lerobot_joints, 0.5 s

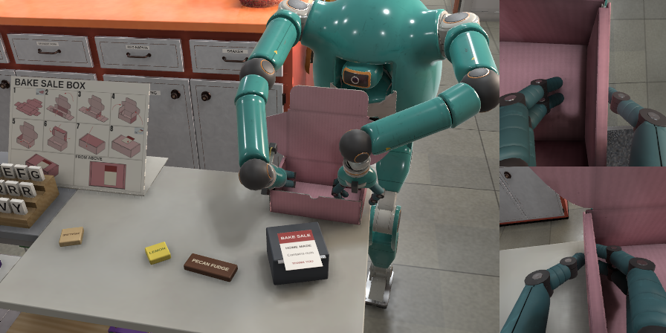R joints 111 24 -118 34 145 -115 -70, 473 -138 794, -81 -9 -59, -11 99 0, 6, tips 0 -4 144, 12 18 146, -12 20 145. L joints 110 43 -91 77 116 -86 -30, 480 81 785, -41 -2 -91, -10 99 2, 51, tips 0 35 146, 12 -33 147, -12 -33 147. Torso joints 388. Base. Camera 1543 291 1600, -75 -36 -55, -40 91 -5
{"right_j1.pos": 110.8, "right_j2.pos": 24.0, "right_j3.pos": -117.9, "right_j4.pos": 33.7, "right_j5.pos": 144.5, "right_j6.pos": -115.1, "right_j7.pos": -70.4, "right_grip.pos": 5, "right_thumb_x.pos": 0.0, "right_thumb_y.pos": -3.9, "right_thumb_z.pos": 144.4, "right_index_x.pos": 11.5, "right_index_y.pos": 18.1, "right_index_z.pos": 146.0, "right_middle_x.pos": -11.5, "right_middle_y.pos": 20.1, "right_middle_z.pos": 144.6, "left_j1.pos": 109.8, "left_j2.pos": 42.6, "left_j3.pos": -90.6, "left_j4.pos": 77.0, "left_j5.pos": 115.6, "left_j6.pos": -85.8, "left_j7.pos": -30.1, "left_grip.pos": 41, "left_thumb_x.pos": 0.0, "left_thumb_y.pos": 35.2, "left_thumb_z.pos": 145.9, "left_index_x.pos": 11.5, "left_index_y.pos": -33.5, "left_index_z.pos": 146.5, "left_middle_x.pos": -11.5, "left_middle_y.pos": -32.6, "left_middle_z.pos": 146.6, "t1.pos": 388.4, "forward.pos": 0.0, "left.pos": 0.0, "turn_left.pos": 0.0}

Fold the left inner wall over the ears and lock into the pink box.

{"right_j1.pos": 112.1, "right_j2.pos": 16.8, "right_j3.pos": -138.4, "right_j4.pos": 26.0, "right_j5.pos": 160.1, "right_j6.pos": -116.9, "right_j7.pos": -75.8, "right_grip.pos": 0, "right_thumb_x.pos": 0.0, "right_thumb_y.pos": 2.0, "right_thumb_z.pos": 141.8, "right_index_x.pos": 11.5, "right_index_y.pos": 8.1, "right_index_z.pos": 143.1, "right_middle_x.pos": -11.5, "right_middle_y.pos": 20.1, "right_middle_z.pos": 145.6, "left_j1.pos": 109.3, "left_j2.pos": 41.5, "left_j3.pos": -91.3, "left_j4.pos": 75.5, "left_j5.pos": 115.5, "left_j6.pos": -86.4, "left_j7.pos": -30.3, "left_grip.pos": 45, "left_thumb_x.pos": 0.0, "left_thumb_y.pos": 35.2, "left_thumb_z.pos": 145.9, "left_index_x.pos": 11.5, "left_index_y.pos": -33.8, "left_index_z.pos": 146.6, "left_middle_x.pos": -11.5, "left_middle_y.pos": -43.6, "left_middle_z.pos": 148.5, "t1.pos": 387.7, "forward.pos": 0.1, "left.pos": 0.1, "turn_left.pos": 0.0}
